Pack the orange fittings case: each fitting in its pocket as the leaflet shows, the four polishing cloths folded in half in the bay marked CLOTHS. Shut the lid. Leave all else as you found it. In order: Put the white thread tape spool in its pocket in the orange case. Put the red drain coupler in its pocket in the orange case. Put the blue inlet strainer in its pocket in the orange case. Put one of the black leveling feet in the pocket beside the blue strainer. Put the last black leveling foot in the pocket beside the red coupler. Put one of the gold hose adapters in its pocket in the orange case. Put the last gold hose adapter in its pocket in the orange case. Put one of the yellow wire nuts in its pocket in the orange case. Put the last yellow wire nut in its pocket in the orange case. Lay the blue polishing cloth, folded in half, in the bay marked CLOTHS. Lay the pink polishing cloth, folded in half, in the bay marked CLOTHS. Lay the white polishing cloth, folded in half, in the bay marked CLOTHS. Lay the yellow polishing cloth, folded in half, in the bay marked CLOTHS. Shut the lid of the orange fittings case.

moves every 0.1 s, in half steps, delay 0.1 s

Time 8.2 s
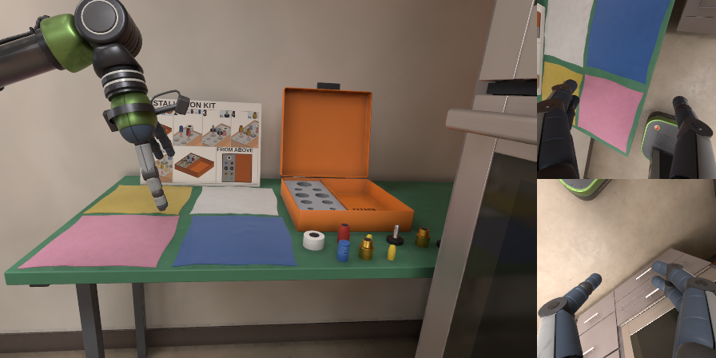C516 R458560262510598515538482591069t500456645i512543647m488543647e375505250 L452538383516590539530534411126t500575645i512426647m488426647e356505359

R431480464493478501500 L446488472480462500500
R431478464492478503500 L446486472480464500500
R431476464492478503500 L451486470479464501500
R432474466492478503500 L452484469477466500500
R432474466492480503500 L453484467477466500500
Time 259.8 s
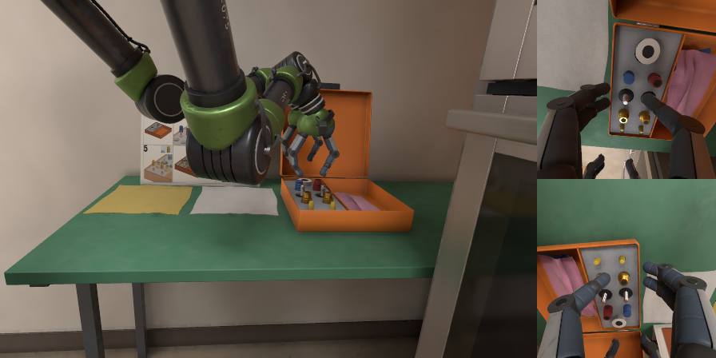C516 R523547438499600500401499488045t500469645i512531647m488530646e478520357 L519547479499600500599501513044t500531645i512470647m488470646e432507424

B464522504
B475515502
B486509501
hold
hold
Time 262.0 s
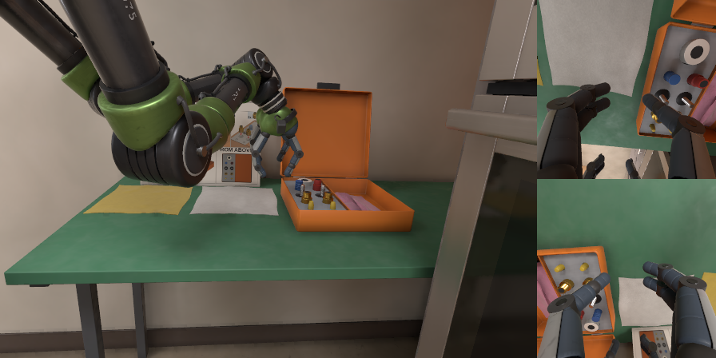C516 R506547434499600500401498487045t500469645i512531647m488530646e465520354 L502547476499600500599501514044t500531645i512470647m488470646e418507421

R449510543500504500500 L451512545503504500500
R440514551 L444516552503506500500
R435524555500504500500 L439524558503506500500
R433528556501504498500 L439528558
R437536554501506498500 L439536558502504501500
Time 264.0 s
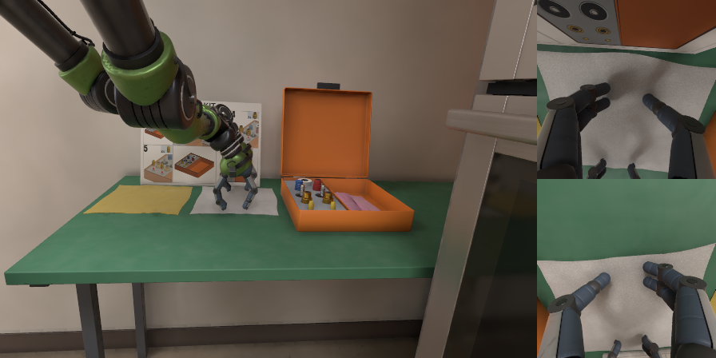C516 R479580462499600500400499493045t500469645i512531647m488530646e456504376 L477580504499600503600501507044t500531645i512470647m488470646e409505434

hold
R500498497
hold
hold
L501496496
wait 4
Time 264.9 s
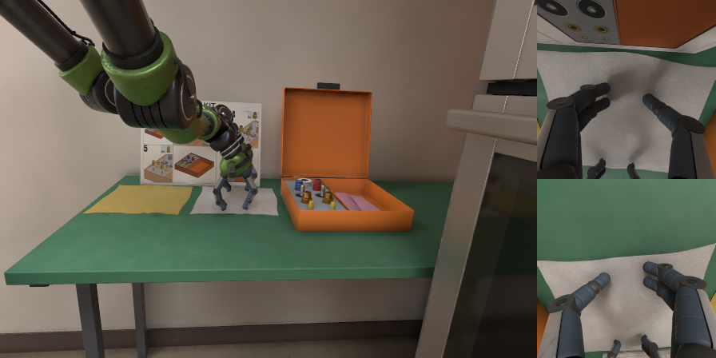C516 R479580462499600500400499493045t500469645i512531647m488530646e456504376 L478580504499600503600501507044t500531645i512470647m488470646e409505434

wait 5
R500500497 L500498497
R500502497 L500502497
R500504497 L500504497
R500506497 L498506496
R501506496 L498506496
R500506494 L498506496
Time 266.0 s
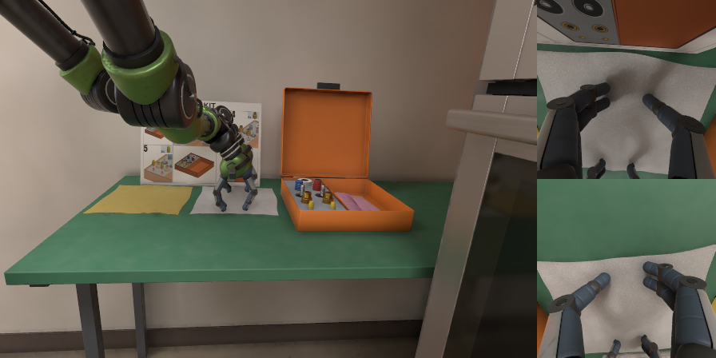C516 R479581462499600500400499493044t500469645i512531647m488530646e456504377 L478581504499600504600501507045t500531645i512470647m488470646e409504434

L498508496
hold
hold
Rt500503500i500497500m500497500 L498506496t500497500i500503500m500503501
Rt500504500i500495500m500496500 Lt500495500i500505500m500504500
Rm500495500
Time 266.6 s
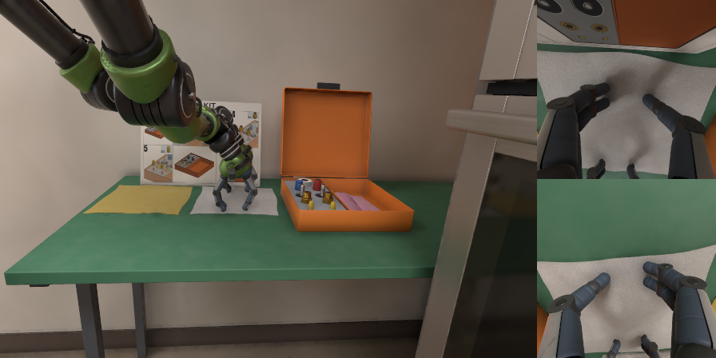C516 R479581462499600500400499493044t500469645i512530646m488529646e456504377 L478581504499600504600501507044t500531645i512471647m488470646e410503435

Rt500501500i500495500m500496500 L498504496t500495500i500505500m500505500
Rt500498500m500496500 Lt500495500i500505500m500500501
Ri500495500m500496500 Lt500495500i500505500
Rm500496500 L498506496t500495500i500505500
Ri500499500m500496500 Lt500494500i500505500
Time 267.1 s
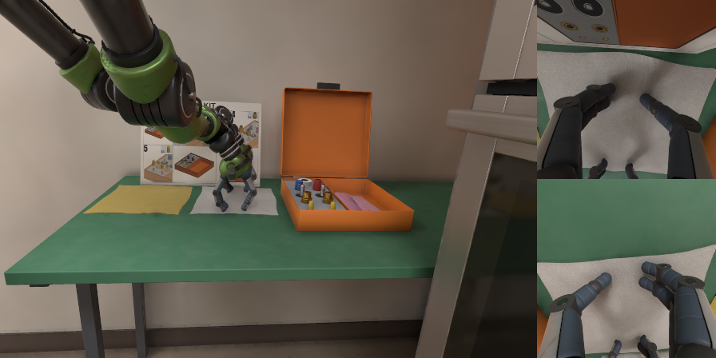C516 R479581462498600500400498493038t500470645i512528646m488523646e456504377 L478581504499600504600501507035t500527646i512478647m488470647e410503435

Ri500500501m500496500 Li500505500
Rm500496500 Lt500494500i500505500
Rm500496500 L495506496t500493499i500505500m500501499
Ri500499500m500496500 Lt500493499i500505500
Rm500496500 L495504496t500493499i500505500
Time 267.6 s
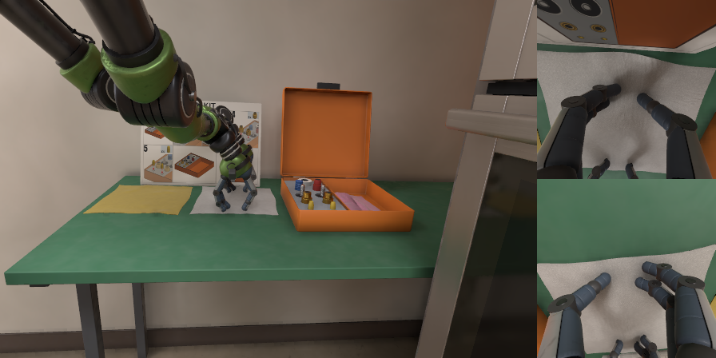C516 R479581462498600500400498493037t500469645i512529647m488518646e457504377 L478581504499600504600501507028t500522646i512486647m488469647e410504435

Ri500499500m500496500 L495506496i500505500
Rm500496500 Lt500494499i500505500
Ri500499500m500496500 Lt500494500i500505500m500499501
R501506496m500495500 Li500505500
Rm500495500 Lt500494500i500505500
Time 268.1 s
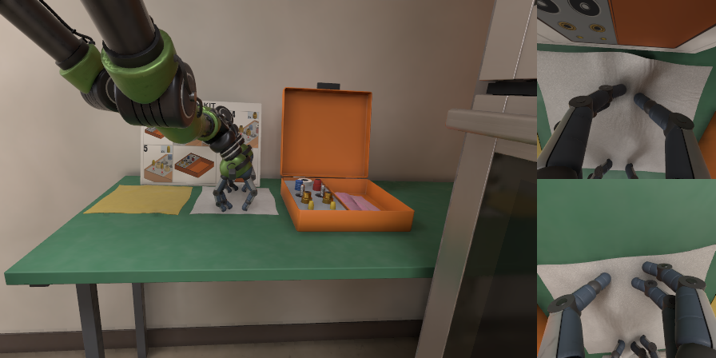C516 R479581462498600500400498493035t500469645i512529646m488513647e456504377 L478581504500600504600500507020t500518646i512493647m488469647e409504435

Rm500499500 Lt500492499i500505500
Rt500511497i500492498m500491496 Lt500492499i500505500
R503504497t500523492i500482495m500483492 Lt500492499
Rt500531487i500475492m500476488 Lt500494499
R503502497t500523490i500477493m500481491 Lt500487494i500510495m500510498
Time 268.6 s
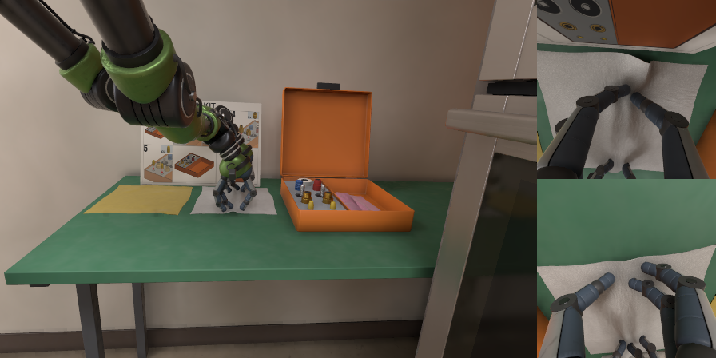C516 R479582462498600500400498493009t500485640i512520644m488502642e456504377 L478581504500600504600500507014t500514647i512497648m488469647e409504435

R500502497t500515494i500485495m500485494 Lt500476487i500519490m500520495
R500504497t500511497i500491498m500484494 L495506496t500468480i500526484m500526491
Rt500512496i500492498m500483493 L497504497t500473483m500519493
Rt500513494i500491497m500482491 Lt500476485
Rt500515493i500490496m500481490 Lm500511496
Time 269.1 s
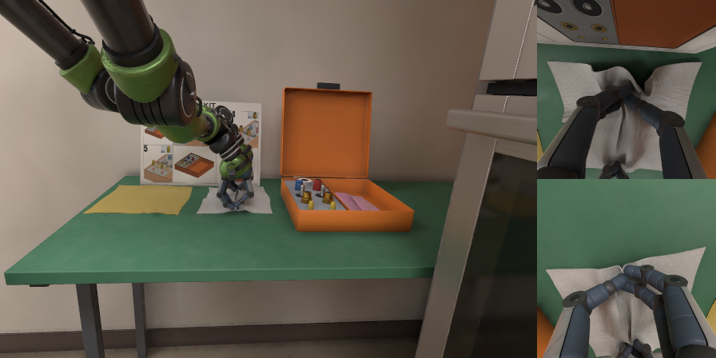C516 R479582462499600500400499493000t500494639i512504641m488497643e456503377 L478581504499600504600501507000t500504642i512498647m488486643e409504435

Rm500481490
Rm500481489
Rt500516492i500490496m500480489
hold
Rt500515492i500490496
R501504496i500490495
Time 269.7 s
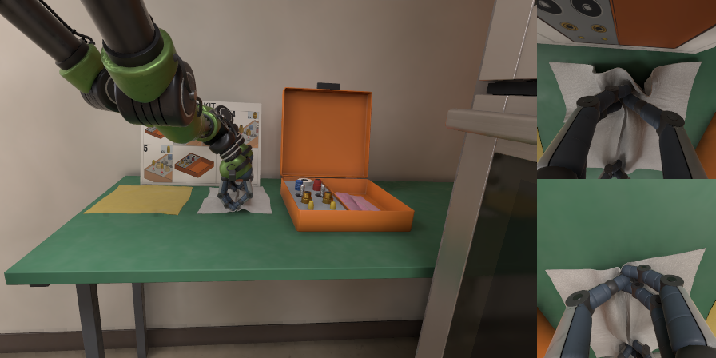C516 R479582462499600500400499493000t500497639i512502642m488495643e456503377 L478581504499600504600501507000t500504642i512498647m488487643e409504435

Rt500516491
Ri500490495
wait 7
R501500496 L495502496
R501496496 L495498496
R501488496 L495490496
R501480496 L497482497
R501470496 L498472496m500510496
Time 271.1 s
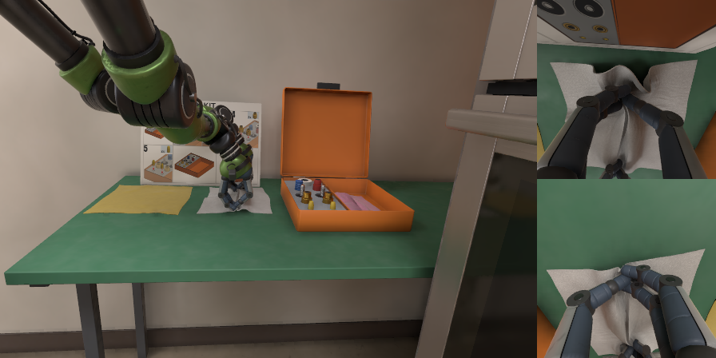C516 R479581462499600500400499493000t500497639i512502642m488495644e456504376 L478580504499600503600501507000t500502641i512497647m488489643e409505434

R500464494t500516491 L498462496
R498454496 L498452496t500479487
R500454497t500493506i500505505m500505503 L500454497
L500468497
Rt500496505i500502504m500508502 Lt500484489i500521487m500508497
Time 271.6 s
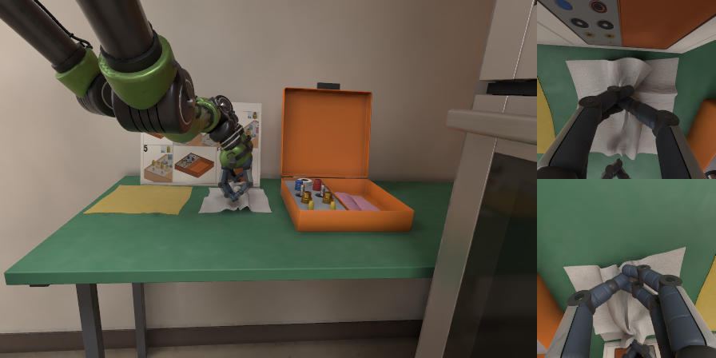C516 R479573462499600500400499493000t500494643i512505645m488498646e456506374 L477572504499600504600501507000t500496639i512502645m488491642e408506433

Rt500500502i500499501
R500498497i500499500m500504500
Rt500499500i500497499m500500499 Li500517488
Rm500500499
hold
Ri500498499 Lt500489494i500514492m500503499
Lt500495497i500509495m500499500
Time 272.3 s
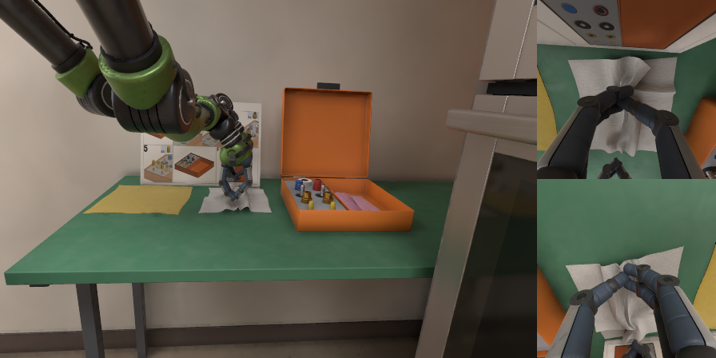C516 R479573462499600500400499493000t500495644i512504646m488502646e456506374 L477572504499600503600501507000t500496639i512501645m488490642e408506432

Rt500498500 Lt500501500i500504498m500494502
Rt500497500i500500499m500502500 Lt500504501i500501499m500492502
Rt500485503i500512502m500515503 Lt500515504i500489502m500487503
Rt500467504i500533503m500535504 Lt500535506i500471504m500478503
Rt500463502i500539501m500545500 Lt500540505i500457502m500475502
Rt500467499 Lt500535502i500466501m500481501
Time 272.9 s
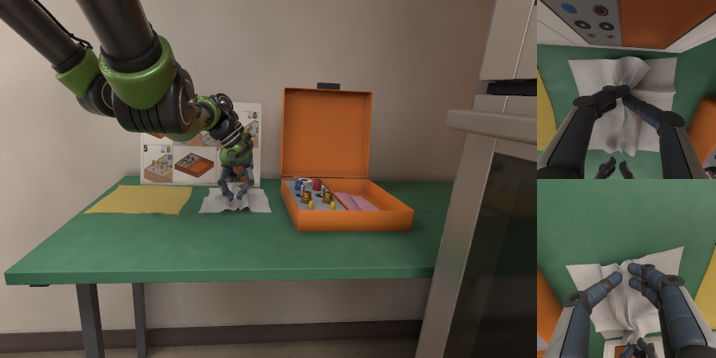C516 R479573462499600500400499493033t500473647i512523649m488523649e456506374 L477572504499600503600501507025t500519645i512483648m488471646e408506432

Rt500481498i500521497m500520497 Li500480498
hold
Lt500503500
Li500499500
Ri500501500
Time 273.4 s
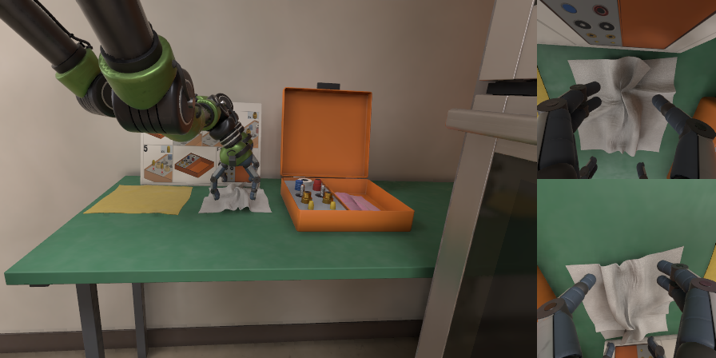C516 R479573462499600500400499493086t500448645i512551646m488551646e456506374 L477572504499600503600501507072t500545645i512456647m488457647e408506432

R501498498 Lt500499501i500501500
R506500505 L498498499t500499500
R511502512 L498502499t500499500
R509508511 L498510499
R506516505 L498518499
R501524498 L500526497
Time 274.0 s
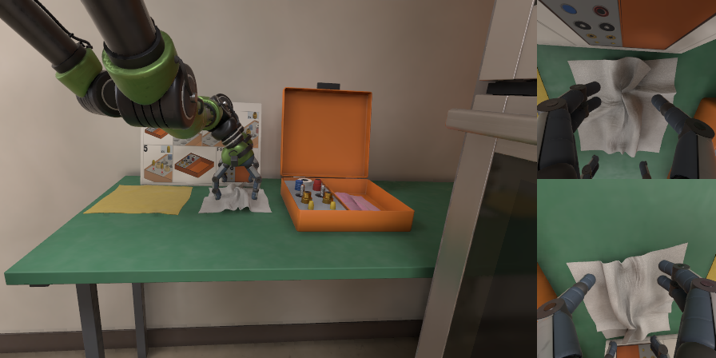C516 R480574464499600500400499493086t500448645i512551646m488551646e457503377 L477573504499600503600501507070t500544645i512457647m488457647e408506433

R500524497 L500528497
R500522497 L498526496
R501520496 L500522497
R501516496 L500516497
R500510497 L500510497
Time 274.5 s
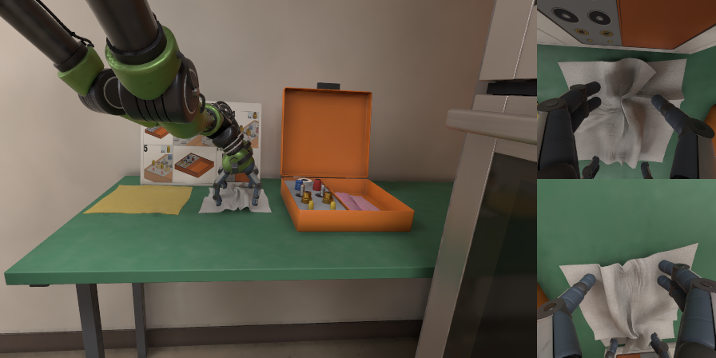C516 R481579464499600500400499493086t500448645i512551646m488551646e457502379 L477579505499600503600501507070t500544645i512457647m488457647e409505434

L500504497
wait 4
R501498496
hold
R502498494
hold
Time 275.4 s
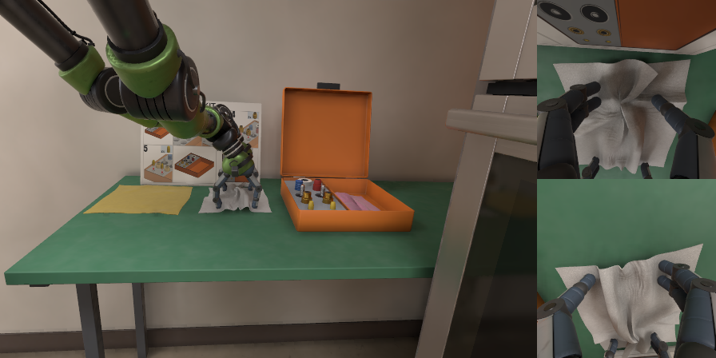C516 R481580464499600500400499493086t500448645i512551646m488551646e457501379 L477580505499600503600501507070t500544645i512457647m488457647e409504434

hold
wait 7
L498500496
R498500496
R498502496 L498502496
R500504497 L500502497
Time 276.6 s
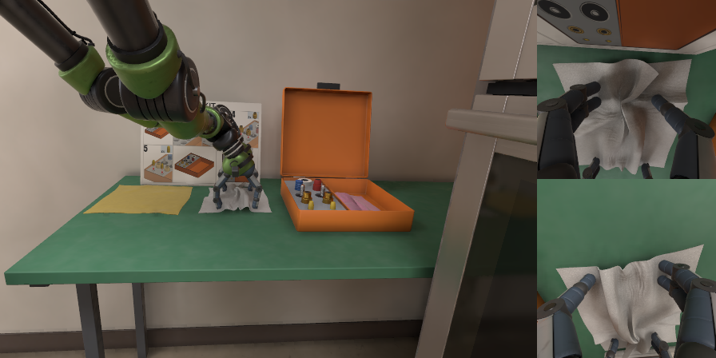C516 R481581464499600500400499493086t500448645i512551646m488551646e457502379 L477581505499600503600501507070t500544645i512457647m488457647e409505434

R501504496 L500504497
R501504496
R501504496 L500504497
R501504496t500499500i500501500m500502500 Lt500503500i500498500m500497500
R500504494500502500500t500498500
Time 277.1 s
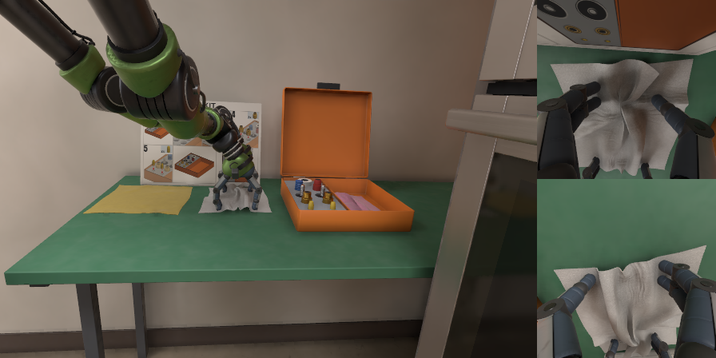C516 R481581464499600500400499493086t500448645i512551646m488551646e457501379 L477581505499600504600501507071t500544645i512456647m488457647e409504435

L500504494m500497500
Rt500498500i500501500 Lt500502500m500496500
Rt500496500i500503500m500502500 L500502494t500505500i500497499m500493500
R502502491i500504500 Lm500493500
R502502489t500494500i500506500m500503500 L498502493t500506500i500496500m500492500
R503502487t500493500i500506500 L499502492t500505500i500496500m500491500
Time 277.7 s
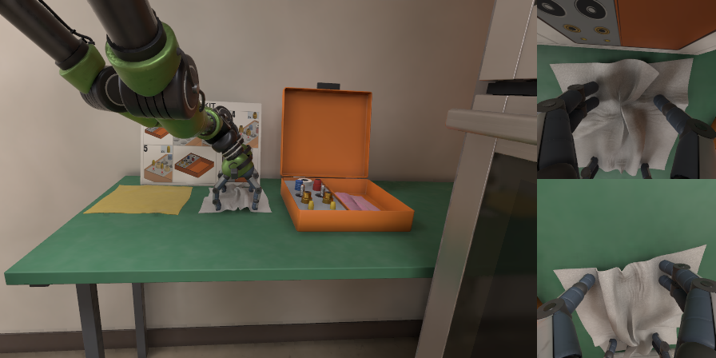C516 R481581464499600500400499493090t500446646i512553646m488554647e457501379 L477582505499600504600501507079t500549645i512453646m488454646e409504435

R503502484t500492500i500506500m500503500 L498502487t500503500i500496500m500490500
R502502483t500492499i500502500m500503500 L499504486t500504500i500495500m500488500
R501502480t500492499i500502500m500504500 L497504485t500504500m500489499
R503502479 L499504483t500506500i500495500m500488499
R503502479t500495500i500502500m500504500 L499504483t500507500i500496500m500489499
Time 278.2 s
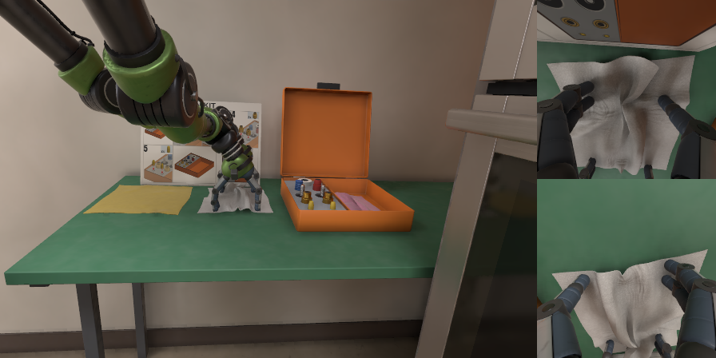C516 R481582461499600500400499493105t500437645i512559647m488558647e457505376 L477582503499600504600501507092t500554645i512447647m488444646e409505433

R503502479t500497500i500502500m500504500 L500502482t500508500i500495500m500491499
R503504479t500497500i500504500m500505500 L500502482t500509499i500493500m500499500
R503504479t500499500 L501504480t500508499i500493500m500503501
R501504477t500498500i500505500m500505500 L500504482t500509499i500491499m500502501
R500502479t500499500i500503500 L500504482i500492499
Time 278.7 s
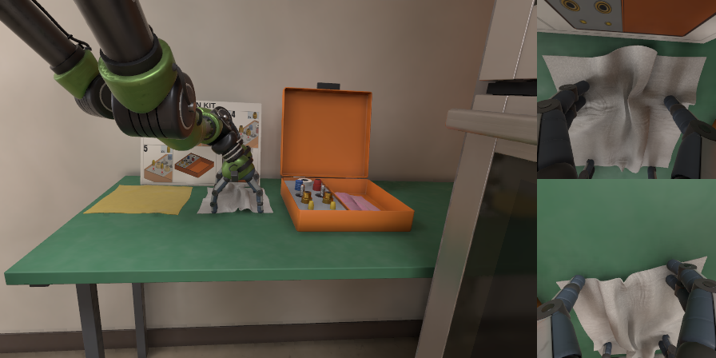C516 R481582458499600500400499494115t500432645i512563647m488564647e457509371 L477582501499600504600501507109t500564645i512440647m488436646e408508431

R500502479i500502500m500505500 L500504482t500507499i500491499m500498500
R500504479t500501501 L500504482i500498500
R500504479t500499500i500502500m500504499 L502504483t500506499i500499500m500495500
R500504482t500499500 L500504484t500504500
R500504482t500498500i500503500m500503499 L500504484t500505500i500497501m500493501
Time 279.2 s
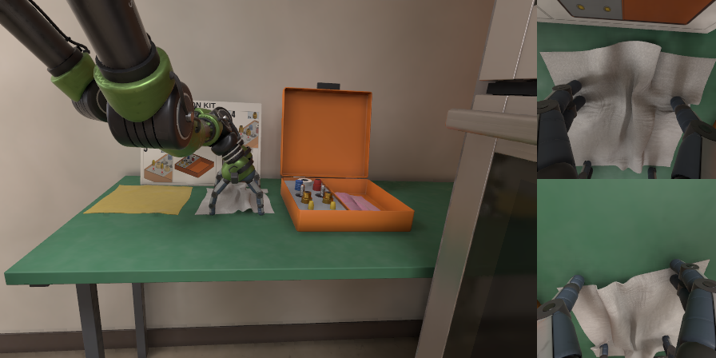C516 R481582455498600500400498494121t500430645i512567647m488570646e457512368 L478582499499600504600501507124t500573644i512432646m488433646e407509429

R500502484m500502500 L499502486t500503500m500494500
R500504484t500497500i500502500m500503500 Lt500504499i500496500m500493499
L498504490t500502500m500494499
Rt500498501i500501500m500501501 L499504492m500495499
Lt500500501i500499500
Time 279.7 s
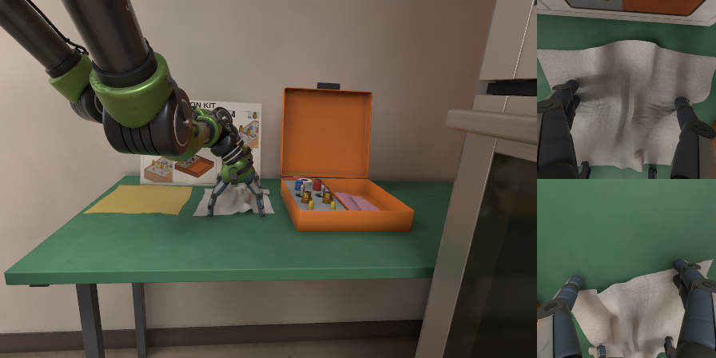C516 R482582453499600501400499494126t500428645i512571646m488573646e457513366 L478582497499600504600501507126t500577644i512428646m488425647e407510428

Lt500499500
Lt500498500
R501506493m500501500 Lt500498500m500500499
Rt500499499m500499500 L498504493t500498501m500501500
Rm500499500 Lt500497501
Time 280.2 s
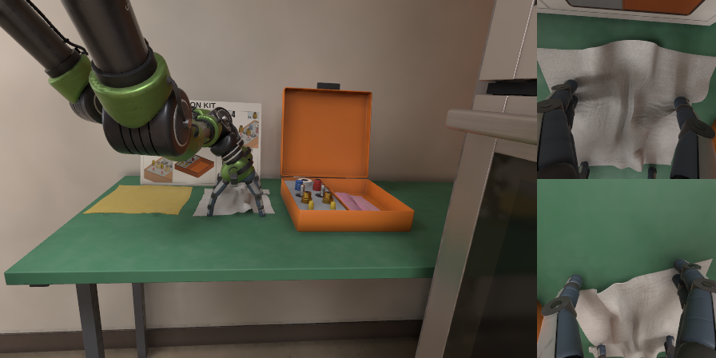C516 R482582453499600501400499494126t500428646i512571646m488573647e457513366 L478582497499600504600501507126t500577644i512426646m488424646e407510428

Lt500497502m500502501
Lt500496502m500503501
Rt500500499 Lt500496502
Rm500498500 Lt500495502m500504501
hold
R501500493t500498500i500502501m500500501 L498498493t500495502
R501488493t500497500i500502500m500500501 L498488493t500495502m500504501
R500474494 L498474496t500495501
R500460497 L500462497t500496501m500501500
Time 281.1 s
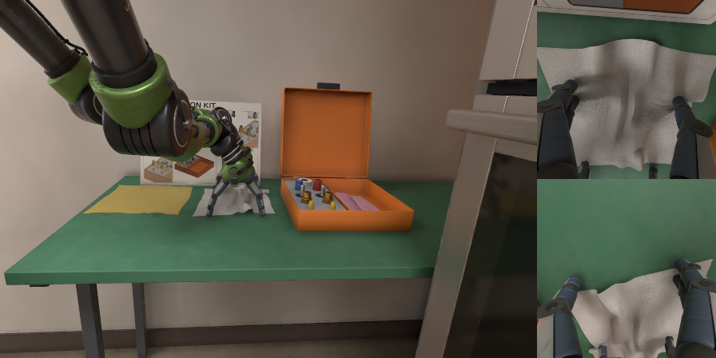C516 R482581452499600500400499494126t500425645i512573647m488573647e457514365 L478581497499600504600501507126t500573646i512427646m488428647e406511427

R499458502t500509501i500493500m500492500 L500458500t500494499i500508500m500507500
R499468504500498500500t500513501i500488500m500488500 L499468502t500490499i500512500m500512500
R499482510t500512500i500488500m500489499 L498480506t500491499i500512500m500511500
R500490513500498500500t500511500i500489500m500490500 L498490509499500502500t500490499i500511499m500511499
R501494514500498500500t500511500i500489500m500489500 L499494510497498500500t500489500i500511500m500511500
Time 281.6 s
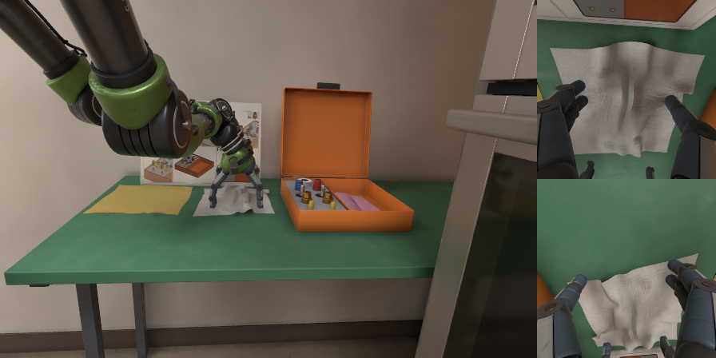C516 R481575453499600500400499493105t500438646i512560647m488560647e457513366 L478575498499600504600501507104t500561646i512440647m488441647e406511428

R501494514t500511500i500490500m500490500 L499494510t500489500i500512500m500511500
R500496513500498500500t500507500i500495500m500494500 L498496509t500489500i500512500m500511500
R500496513500496500500t500501500m500499500 L498494509t500494500i500505500m500505500
R498496514t500505500i500495500m500495500 L498494509499498502500t500499500i500502500
R500494516t500516499i500487500m500487500 L498494509t500496500i500504500m500504500
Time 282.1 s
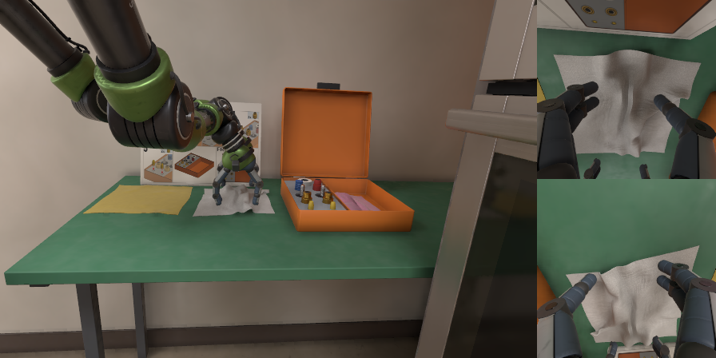C516 R482574457499600500400499491085t500448646i512550647m488550647e457510370 L477574500499600502600501508075t500547646i512454646m488455647e407509430

R501494514501498498500t500503500i500498500m500498500 L499494510t500484498i500513499m500513499
R501494514t500496500i500503500m500504500 L499496507t500497500i500503500m500502500
R500496513498498499500 L499494507498498499500t500503500i500498500
R499496510 L499494507
R499500507500498500500 L499498504t500503500
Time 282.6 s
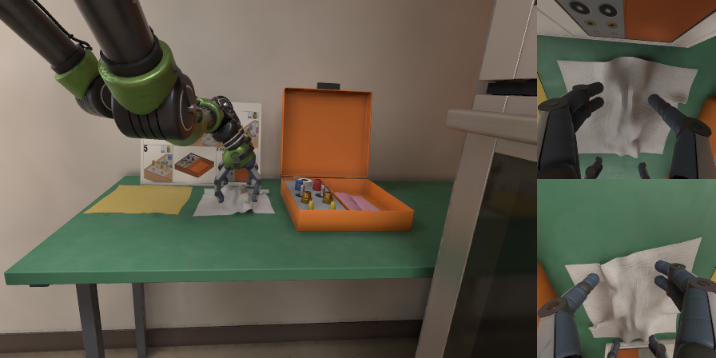C516 R482574461499600499401499490080t500451646i512548647m488548647e457507374 L477574503498600501600502509067t500542646i512458646m488459647e408506432

R500508503 L499508502i500499500
R500518500 L498518499
R500524497 L500526497
R500530497 L498530496
R500530497 L498530496
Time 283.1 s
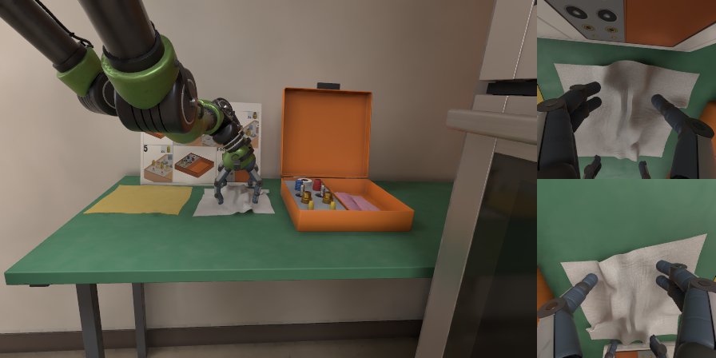C516 R482577462499600499401499489081t500451646i512548647m488549647e457505375 L477577503498600500600501510070t500544646i512457646m488458647e408505434

R500524497 L498522496
R501514496 L500512497
hold
hold
hold
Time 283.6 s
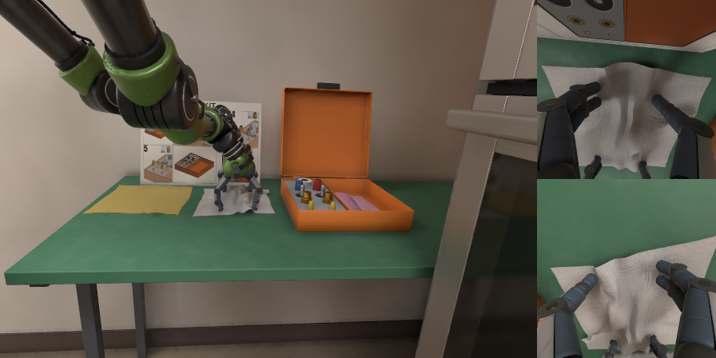C516 R482581462499600499401499489081t500451646i512548647m488549647e457505376 L477581503498600501600501510070t500544646i512457646m488457647e409504434

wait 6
Rt500499500i500501500 L500498497
R500500497 L500502497
R500502497 L500504497
R500504497 L498504496
R500506497 L498504496
hold
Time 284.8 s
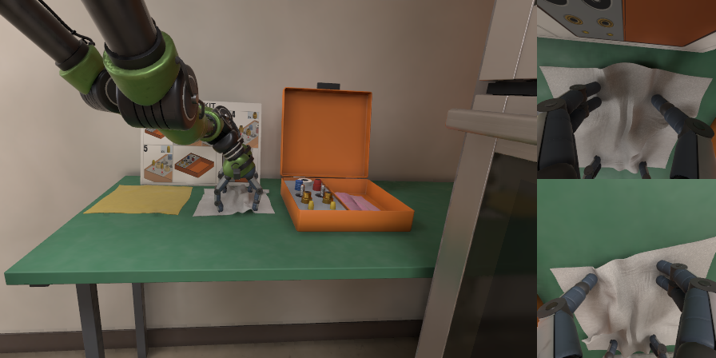C516 R482581462500600499401499489082t500450646i512549647m488549647e457504376 L477581503499600501600501510070t500544645i512457646m488457647e409504434

L498506496
R500504497 L498506496499500502500m500499500
Rt500504500i500495500m500495500 L498504496t500495500i500505500m500505500
hold
Li500505500
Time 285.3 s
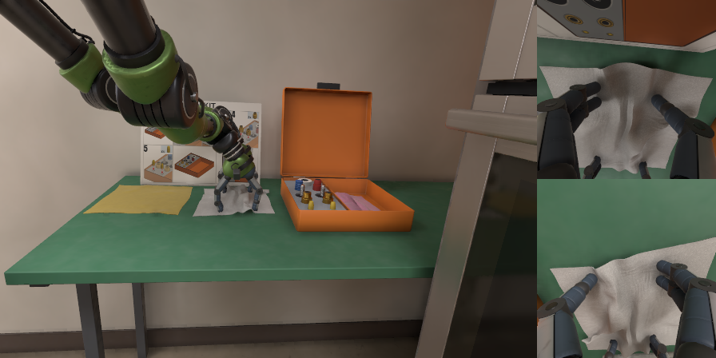C516 R482581462500600500401499489081t500450646i512548647m488548647e457504376 L477582503499600501600501510068t500543645i512458646m488458647e409503435

Rt500505500i500495500m500495500 Lt500495500i500505500m500505500
Ri500495500m500495500 Li500505500
R501502496t500505500i500495500m500495500 Lt500495500i500505500m500505500
Rt500505500i500495500m500495500 Lt500501500i500505500m500505500
R501504496t500505500i500495500m500495500 Li500505500m500505500
Rt500505500i500495500m500495500 Li500505500m500505500
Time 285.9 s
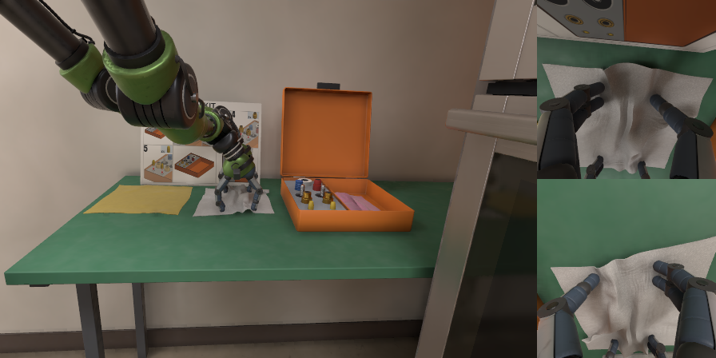C516 R482581462499600500401499489072t500454645i512543646m488543647e457504376 L477581503498600500600502510063t500542645i512463647m488461647e409504435

Rt500505500i500495500m500495500 Li500505500m500500499
Rt500505500i500495500m500495500 Li500505500
Rt500505500i500495500m500495500 L501502496m500499500
Rt500505500i500495500m500495500 Lt500495500i500503500m500503500
Rt500505500i500495500m500495500 Lt500489499i500508499m500508500
R500504494t500501500i500499500m500495500 L500504497t500483498i500513498m500513499
Rm500495500 Lt500484497i500515497m500512498
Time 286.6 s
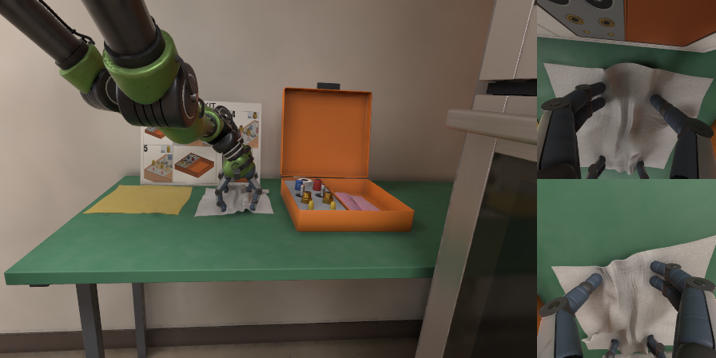C516 R482581462499600500401499489065t500457645i512540647m488539647e457504376 L477582503498600500600502510054t500537645i512466646m488467646e409504435

Rm500495500 Lt500486498i500514498m500512498
Rt500506500i500496500m500496500 Lt500489498i500512498m500513498
Rt500512499i500492499m500492499 Lt500491499i500510499m500513499
Rt500518497i500487498m500487498 Lt500493499i500508499m500512499
Rt500517497i500487498m500487498 Lt500494499i500507500m500510499
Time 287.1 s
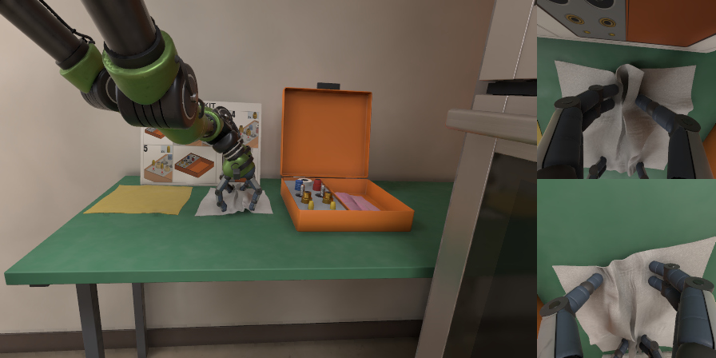C516 R482581462499600500401499489055t500462645i512535646m488535646e457504376 L477582503498600500600502510019t500518642i512484644m488479645e409503435

Rt500515497i500488498m500487498 L501502496t500494499i500507499m500510498
Rt500511498i500489499m500488498 Lt500494499i500506499m500509498
R501502496t500509499i500491499m500489499 Lt500495499i500506499m500508499
R501502496t500507499i500492499m500491499 L501502496t500495499i500507499m500506499
R501504496t500506499i500492499m500492499 Li500507499m500505499
